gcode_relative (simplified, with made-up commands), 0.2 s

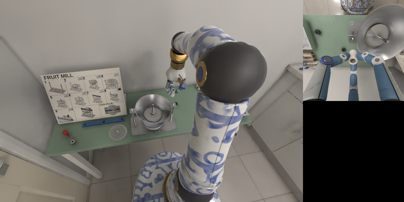R 471 -63 1057, 1 0 -100, 51 86 1, 17, tips 0 -18 146, 14 8 146, -14 8 146. Base. Head -11 50. Camera 16 136 1548, 63 -12 -77, -19 -98 0

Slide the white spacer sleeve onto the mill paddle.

G91 G1 X-13.5 Y45.8 Z20.5 A0.0 B0.0 C0.0 S2.2
